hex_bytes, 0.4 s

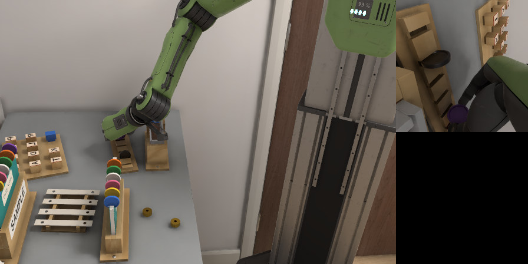R -192 747 1128, -9 65 75, -92 23 -30, 17, tips 15 24 124, 15 67 125, 7 45 65, -10 42 58. Base. Camera 787, 3 54 84, 100 -5 0

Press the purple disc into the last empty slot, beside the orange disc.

81D80A8258038167F1FBE800800800800800800800800800800800800800800800
